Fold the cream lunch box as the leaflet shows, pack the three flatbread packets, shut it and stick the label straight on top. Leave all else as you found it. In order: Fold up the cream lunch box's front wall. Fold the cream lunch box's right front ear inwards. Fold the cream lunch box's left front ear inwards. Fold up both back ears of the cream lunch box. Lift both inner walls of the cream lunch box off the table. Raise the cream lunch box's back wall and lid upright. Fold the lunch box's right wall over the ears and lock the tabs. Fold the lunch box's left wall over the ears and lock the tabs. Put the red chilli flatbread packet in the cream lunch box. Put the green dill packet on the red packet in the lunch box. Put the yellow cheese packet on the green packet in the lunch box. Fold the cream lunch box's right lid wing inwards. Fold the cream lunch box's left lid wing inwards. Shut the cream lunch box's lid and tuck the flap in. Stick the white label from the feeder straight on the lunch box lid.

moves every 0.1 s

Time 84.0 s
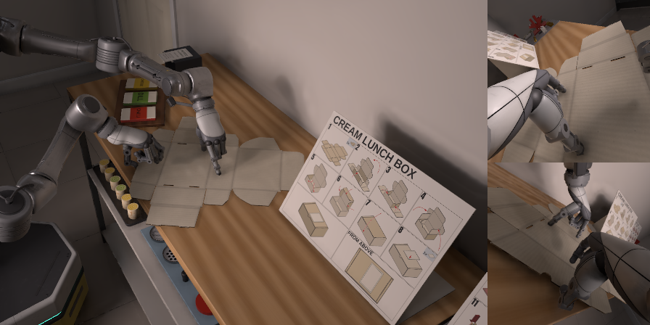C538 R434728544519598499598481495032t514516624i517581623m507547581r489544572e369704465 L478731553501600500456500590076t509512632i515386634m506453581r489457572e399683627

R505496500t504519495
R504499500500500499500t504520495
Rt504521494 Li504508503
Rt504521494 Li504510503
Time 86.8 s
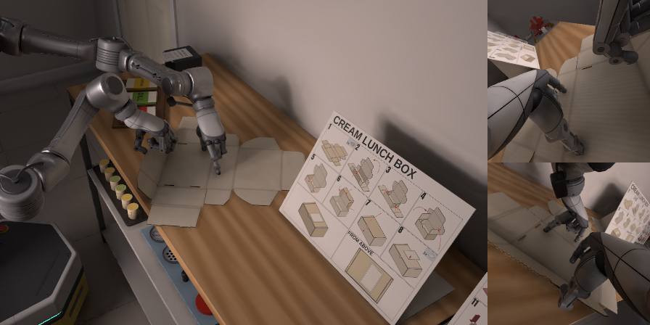C538 R441718544500600500600500496031t514517624i517581623m507547581r489544572e376693470 L479731553501600500456501590075t509512632i517388634m506453581r489457572e398683627

Rt502514499
Rt503514498
Rt503515497
Rt503515497
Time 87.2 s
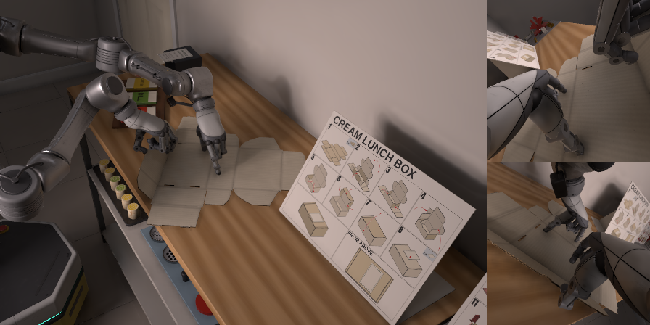C538 R441718544500600500600500496030t514519623i517581623m507547581r489544572e376693470 L479731553501600500456501590075t509512632i517388634m506453581r489457572e398683627

Rt503515497
hold
Rt502514498
Rt502513499
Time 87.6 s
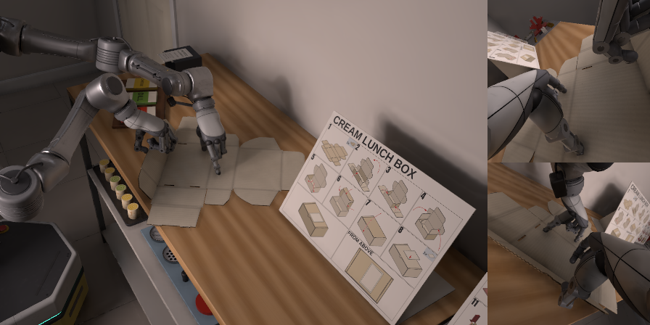C538 R441718544500600500600500496027t515521621i517581623m507547581r489544572e376693470 L479731553501600500456501590075t509512632i517388634m506453581r489457572e398683627

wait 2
Rt502512500
Li503514503
hold
Rt502512500
Rt502512501 Li503514504
hold
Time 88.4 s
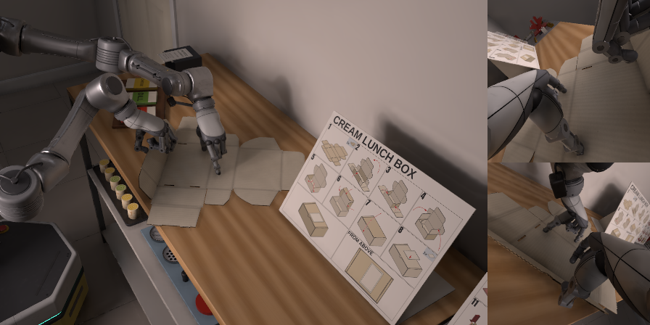C538 R441718544500600500600500496027t515521622i517581623m507547581r489544572e376693470 L479731553501600500456501590075t509512632i517388634m506453581r489457572e398683627

hold
Rt502512500
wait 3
Rt502513499
hold
hold
Rt502513498
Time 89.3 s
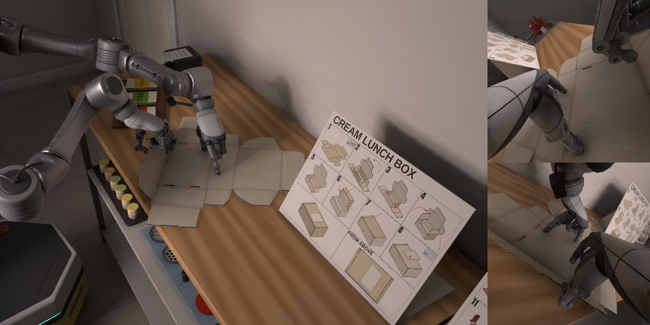C538 R441717544500600500600500496028t515520623i517581623m507547581r489544572e376693470 L479731553501600500456501590075t509512632i517389634m506453581r489457572e398683627

hold
hold
hold
hold
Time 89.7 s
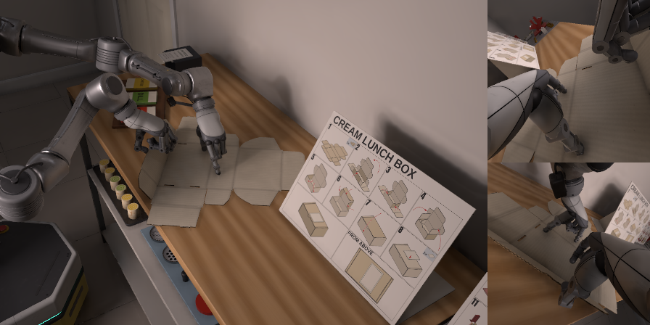C538 R441718544500600500600500496027t515521622i517581623m507547581r489544572e376693470 L479731553501600500456501590075t509512632i517389635m506453581r489457572e398683627

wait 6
Rt502511500
hold
hold
Li502513503
hold
hold
hold
hold
hold
Rt502511500
hold
hold
Rt502511500
hold
Rt502511500 Li503513503
hold
hold
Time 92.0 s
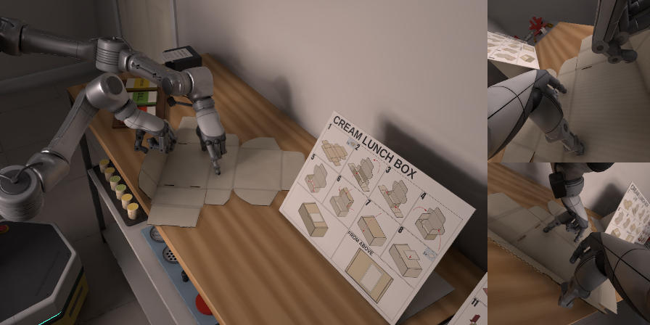C538 R441718544500600500600500496028t515520622i517581623m507547581r489544572e376693470 L478731553501600500456501590075t509512632i516389634m506453581r489457572e398683627

Rt502511499
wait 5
Rt502512499
hold
R503506498
hold
Li504514503
hold
hold
hold
Li503514504
hold
hold
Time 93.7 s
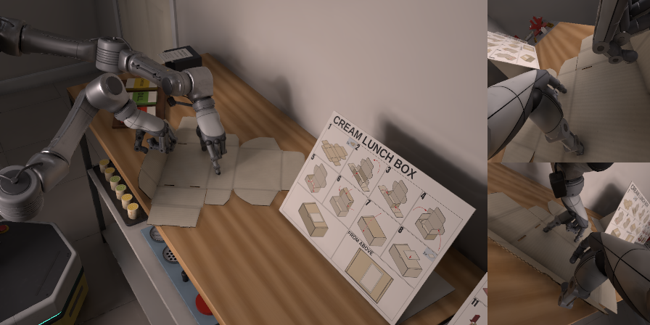C538 R441718544500600500600500496028t515520622i517581623m507547581r489544572e376693470 L479731553501600500456501590075t509512632i517389634m506453581r489457572e398683627

Rt502511500
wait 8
Rt502511500
hold
hold
hold
Rt502510500
hold
hold
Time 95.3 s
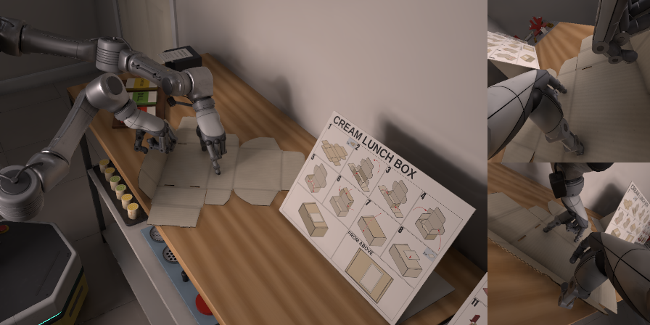C538 R441718544500600500600500496029t515520623i517581623m507547581r489544572e376693470 L478730553501600500456501590075t509512632i517389635m506453581r489457572e398683627

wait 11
Rt502511499
hold
hold
hold
hold
Li502513503
Rt502512499
hold
hold
Rt502512500
hold
hold
hold
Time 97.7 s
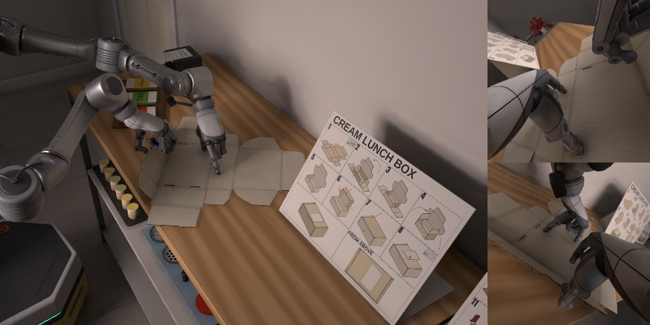C538 R441718544500600500600500496029t515519622i517581623m507547581r489544572e376693470 L478730553501600500456501590075t509512632i516389634m506453581r489457572e398683627

hold
R496507498500499494500 Li503513503
R488508498499498489500t502513499e489512486
R484510498499499488500e488513486
